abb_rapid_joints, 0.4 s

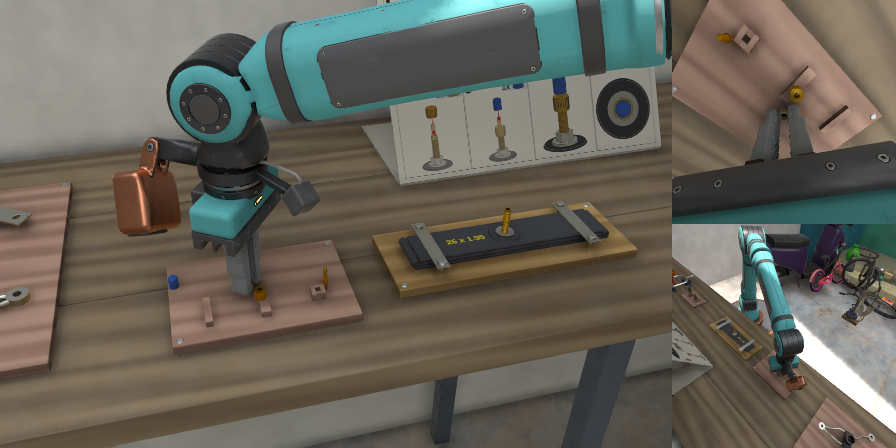R joints -37 19 87 0 74 6, 682 475 26, 0 -1 -100, -53 85 0, 12. Camera 151 756 504, 65 -50 -57, -61 -79 -1
MoveAbsJ [-37.4,19.5,86.9,-0.2,73.7,5.8], vmax, fine, tool0;
g_MoveTo 12.1;

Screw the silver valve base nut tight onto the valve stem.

MoveAbsJ [-36.7,16.8,85.0,-0.1,78.0,-7.6], vmax, fine, tool0;
g_MoveTo 9.1;
